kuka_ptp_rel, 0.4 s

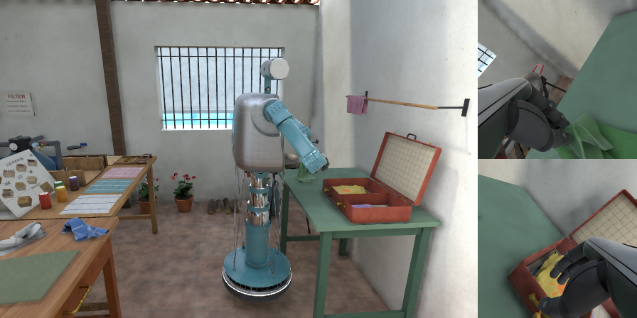R joints 37 43 -77 137 0 -83 70, 344 -101 168, 14 4 -99, 96 26 14, 32, tips 15 23 124, 21 70 125, 4 71 125. L joints 67 43 -98 118 40 -109 146, 384 254 143, 0 0 -100, -39 -92 0, 1, tips 12 -35 125, 21 -49 125, 5 -54 126. Torso joints 401. Base. Camera -271 -1627 682, 9 96 -27, 100 -9 0

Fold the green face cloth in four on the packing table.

R: GRIP(32.4)
L: PTP_REL {A1 -2.62, A2 -2.66, A3 5.49, A4 -5.45, A5 5.86, A6 -4.84, A7 8.72}
L: GRIP(0.0)
